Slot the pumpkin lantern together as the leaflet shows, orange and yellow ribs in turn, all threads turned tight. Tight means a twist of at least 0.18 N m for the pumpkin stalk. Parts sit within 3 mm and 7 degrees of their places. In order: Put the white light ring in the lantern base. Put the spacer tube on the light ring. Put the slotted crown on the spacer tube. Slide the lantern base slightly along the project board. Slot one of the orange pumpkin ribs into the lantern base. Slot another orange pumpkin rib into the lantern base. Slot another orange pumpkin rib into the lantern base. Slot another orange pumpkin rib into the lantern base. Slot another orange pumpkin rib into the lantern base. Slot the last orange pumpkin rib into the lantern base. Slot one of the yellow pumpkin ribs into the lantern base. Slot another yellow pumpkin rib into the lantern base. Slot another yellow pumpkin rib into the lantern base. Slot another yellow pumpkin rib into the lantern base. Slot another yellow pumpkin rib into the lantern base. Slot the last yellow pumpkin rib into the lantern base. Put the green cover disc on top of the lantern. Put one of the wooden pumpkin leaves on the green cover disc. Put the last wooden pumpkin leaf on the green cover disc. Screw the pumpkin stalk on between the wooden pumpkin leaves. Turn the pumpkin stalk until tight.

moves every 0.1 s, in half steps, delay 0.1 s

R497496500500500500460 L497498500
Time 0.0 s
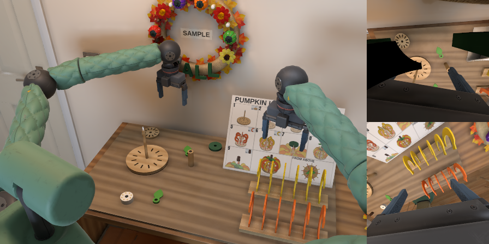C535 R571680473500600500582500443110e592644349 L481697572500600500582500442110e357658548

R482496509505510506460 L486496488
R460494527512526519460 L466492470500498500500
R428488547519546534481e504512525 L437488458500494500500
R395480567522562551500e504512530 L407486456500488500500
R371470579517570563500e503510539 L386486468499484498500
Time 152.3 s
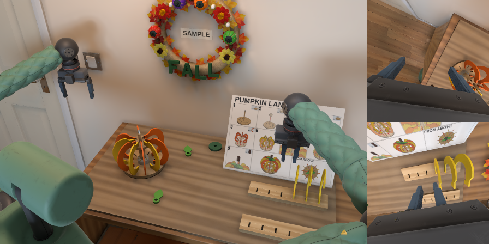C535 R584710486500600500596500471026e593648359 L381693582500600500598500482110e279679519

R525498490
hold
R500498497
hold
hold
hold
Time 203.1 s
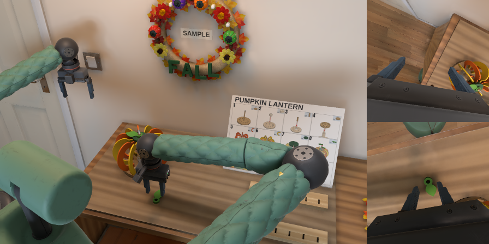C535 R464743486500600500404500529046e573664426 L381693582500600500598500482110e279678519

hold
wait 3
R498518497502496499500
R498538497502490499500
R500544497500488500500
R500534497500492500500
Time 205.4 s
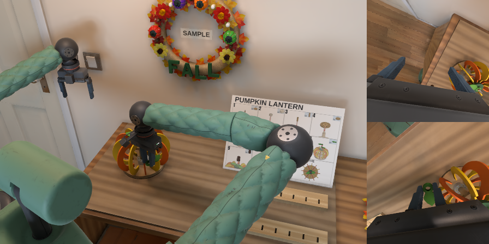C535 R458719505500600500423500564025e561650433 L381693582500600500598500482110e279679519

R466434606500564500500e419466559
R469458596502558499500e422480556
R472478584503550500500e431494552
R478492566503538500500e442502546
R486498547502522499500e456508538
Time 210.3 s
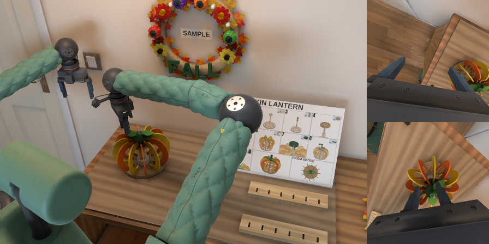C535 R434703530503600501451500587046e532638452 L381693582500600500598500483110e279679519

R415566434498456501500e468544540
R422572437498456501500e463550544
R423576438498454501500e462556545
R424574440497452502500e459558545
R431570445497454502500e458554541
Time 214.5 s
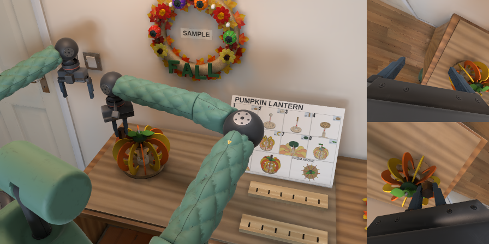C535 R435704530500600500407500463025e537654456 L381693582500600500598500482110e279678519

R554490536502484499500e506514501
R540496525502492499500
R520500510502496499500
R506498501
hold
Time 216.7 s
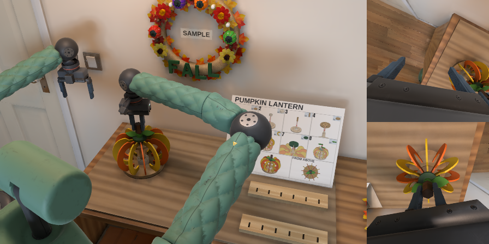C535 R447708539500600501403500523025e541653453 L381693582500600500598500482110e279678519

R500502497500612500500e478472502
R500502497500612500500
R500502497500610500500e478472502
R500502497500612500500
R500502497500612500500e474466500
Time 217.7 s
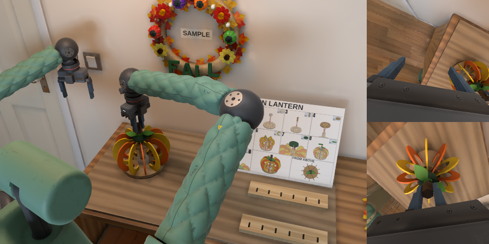C535 R447708539500600499569501572025e533631448 L381693582500600500598500482110e279678519

R500502497500612500500e459462499
R500502497499614498500
R499502498499612498500e450458498
R499502498502610499500
R499502498502614499500e443458496
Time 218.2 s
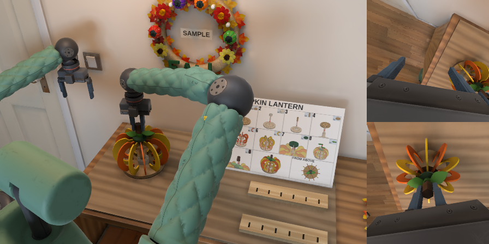C535 R447708539499600498597501476025e524618443 L381693582500600500598500482110e279678519

R500502497500612500500e438458496
R500502497500612500500
R499502498502610499500e432462498
R499502498502610499500e422462498
R499502498500608500500
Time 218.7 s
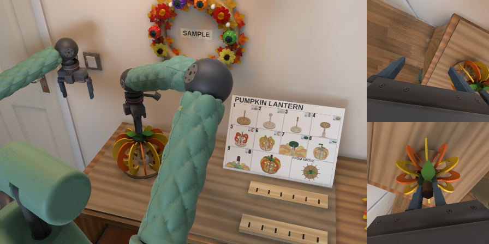C535 R447708539498600500527500404025e509603438 L381693582500600500598500483110e279678519

R500500497500586500500e461492508
R500500497500558500500e495512517
R500500497500532500500e508520519
hold
hold
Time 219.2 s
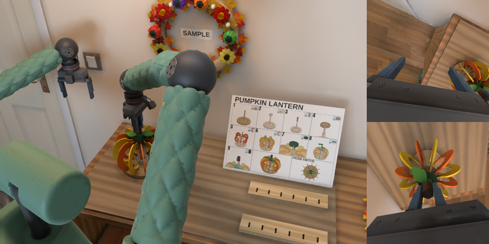C535 R447708539499600501460500408025e502598436 L381693582500600500598500483110e279678520

hold
R500500497500498500511
Re505520519
Re512524521
hold
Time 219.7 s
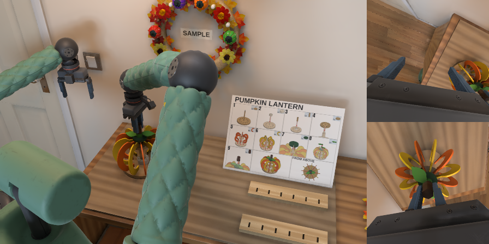C535 R447709539499600501459500409033e503599437 L381693582500600500598500482110e279678520

R499496496500494500500e510524520
R498496494500462500500e537544527
R499496496500428500500
R503496498500410500500e553560532
R502498499500394500500e552564533
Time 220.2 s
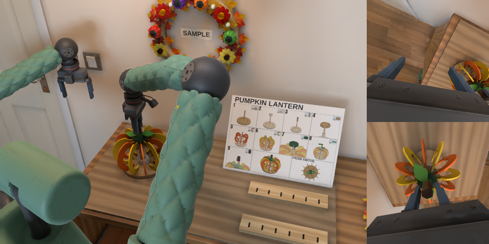C535 R447709539499600500486500401036e511605439 L381693582500600500598500483110e279678519

R500496497500388500500e549568533
R499496496500384500500e546570532
R501496494501386502500e539568530
R500498497500384500500
R502498496500382500500e530570532
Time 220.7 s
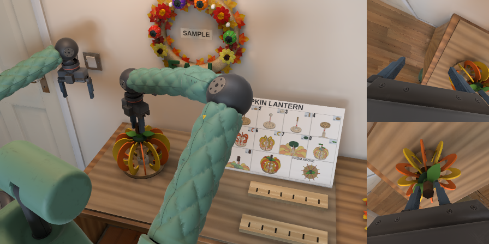C535 R447708539499600499578500437036e525619444 L381693582500600500598500482110e279678519

R500498497500382500500e524564530
R500498497500384500500e517560528
R500498497500382500500e517562528
R500496497500384500500e514558524
R500496497500384500500e511556524
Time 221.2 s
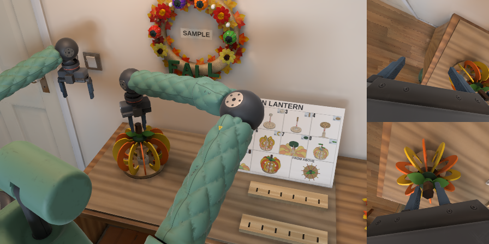C535 R447708539500600499591500542036e534634448 L381693582500600500598500482110e279678519

R500498497500384500500e509556524
R500498497500386500500e507552522
R500498497500390500500e503548520
R500498497500388500500
R500498497500388500500e502546519
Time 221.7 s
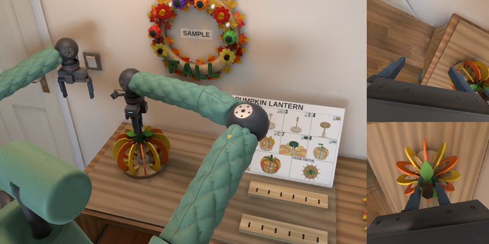C535 R447708539501600499508501600036e538646452 L381693582500600500598500482110e279678519

R500496497500388500500
R500496497502388499500e500538516
R500498497500388500500
R500496497500388500500e500542516
R500498497500388500500e498538514
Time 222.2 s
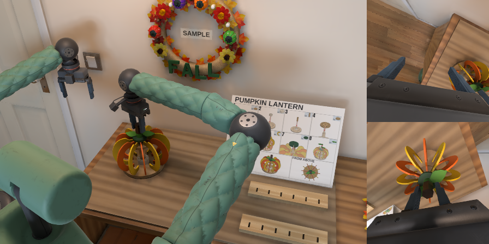C535 R447708539501600500418501557036e541655454 L381693582500600500598500482110e279678519

R500498497501392502500
R498498497501412502500e496532514
R500498497500436500464
R500496497500464500500
hold
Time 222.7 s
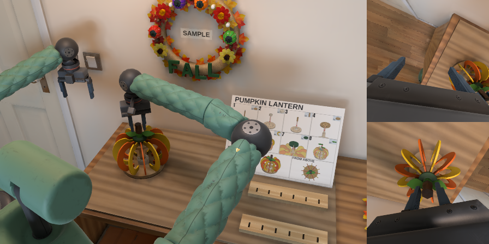C535 R447708539500600501404500473036e542662455 L381693582500600500598500482110e279678519

hold
R500496497500506500500
R500498497500542500500e489494506
R500500497500584500500
R500502497500606500500e487480503
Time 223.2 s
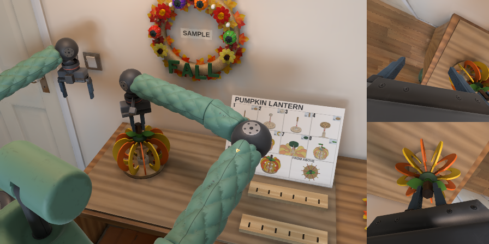C535 R447709540500600501402500481026e542662455 L381693582500600500598500482110e279678519

R500502497500610500500
R500504497500610500500e485482504
R499504496500612500500
R499504496500612500500e484476502
R499504496500608500500
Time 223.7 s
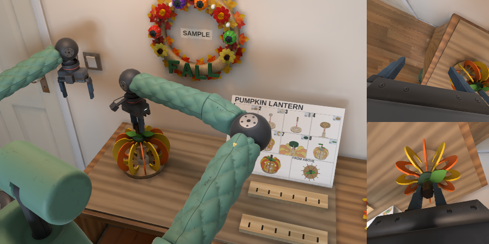C535 R448709539501600501432500573026e541654454 L381693582500600500598500482110e279678519

R499504496500612500500e481476502
R499504496500614500500
R499504496500614500500e478472502
R498504497500616500500
R498504497500616500500e476468501
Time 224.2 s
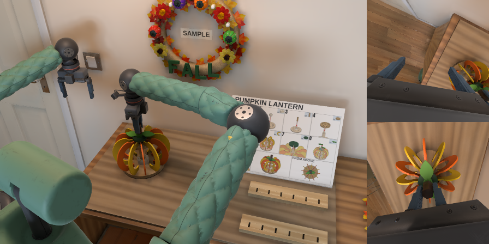C535 R448709539501600500529500596026e538644451 L381693582500600500598500482110e279679519

R499504498500614500500
R499504498500614500500e473466498
R499504498500618500500
R499504498500616500500e468462498
R499504498500616500500
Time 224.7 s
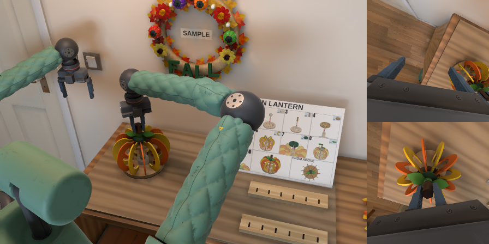C535 R447709539500600499598500519026e533633448 L381693582500600500598500482110e279679519

R499504498502618499500e461458495
R499504498502618499500e456456496
R499504498500616500500e452454494
R500504497500616500500
R502502499502616499500e443456496
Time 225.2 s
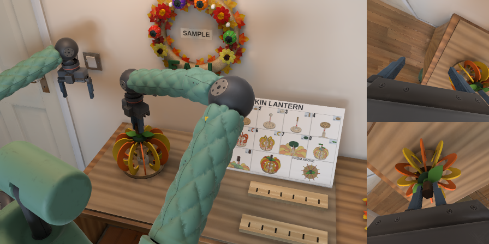C535 R447709539498600499563501422026e524618444 L381693582500600500598500482110e279678519

R502502499499616498500e435454495
R500504497500618500500
R500502497500618497500e423458497
R500502497499602498500e426464500
R500502497500578500500
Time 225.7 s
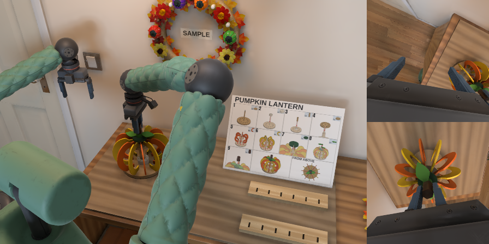C535 R447709539499600501461500408026e509604438 L381693582500600500598500483110e279678519

R502502496500548500500
hold
R502502496500504500500
hold
hold
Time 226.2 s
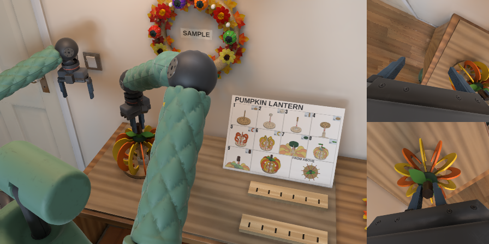C535 R447709539499600501428500430026e502599437 L381693582500600500598500483110e279678520

R500502497500498500510
R500500497500490500500
R500500497500452500500e523532523
R499498496500408500500
R501496494500386500500e564564533
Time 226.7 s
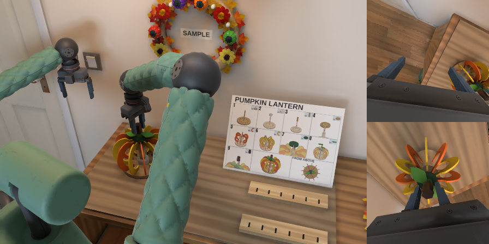C535 R447709539499600501447500415036e504600437 L381693582500600500598500482110e279678520

R502496496500384500500
R499496496500386500500e553568535
R500498497500384500500
R499498496500386500500e543568532
R502498496501386502500e536566530
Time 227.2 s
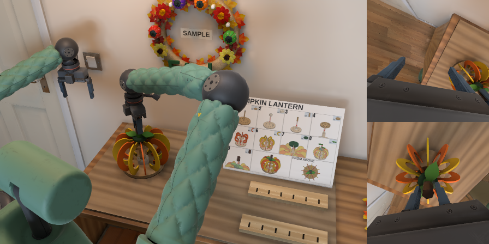C535 R447709539499600499551500414036e522615443 L381693582500600500598500482110e279678519

R500496497500384500500
R502498496500386500500e526566530
R500498497500384500500
R500496497500382500500e518560526
R500498497500384500500
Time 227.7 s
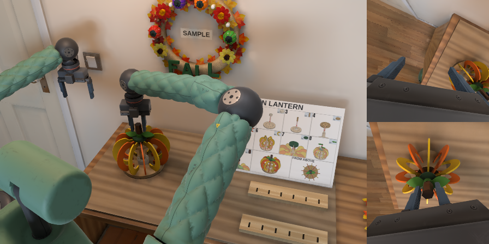C535 R447709539500600499600500504036e532630447 L381693582500600500598500482110e279678519

R500498497500386500500e511556524
R502498496500386500500e509552524
R500496497500386500500e507550522
R500498497500386500500
R500498497500382500500e505554522
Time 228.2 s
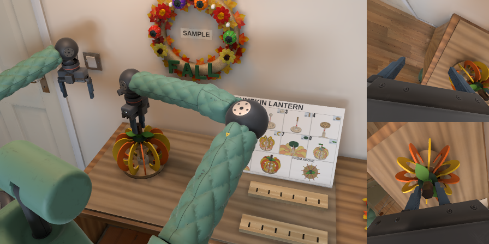C535 R447709539501600499544501590036e537642451 L381693582500600500598500482110e279678519

R500498497500386500500e501542517
R499496498500390500500
R500496497500390500500e501544517
R500498497500392500500
R500498497500388500500e500540516
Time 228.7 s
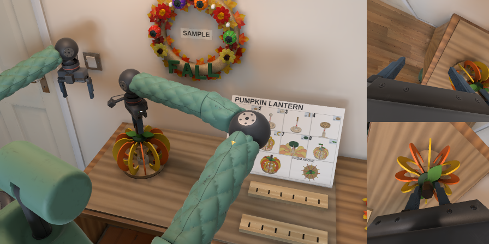C535 R448709539501600500444501583036e540653453 L381693582500600500598500482110e279679519

R499498498501388502500
R500496497501392502500e498536514
R499498496500390500500
R499496496502404499500e494528512
R500498497500428500464
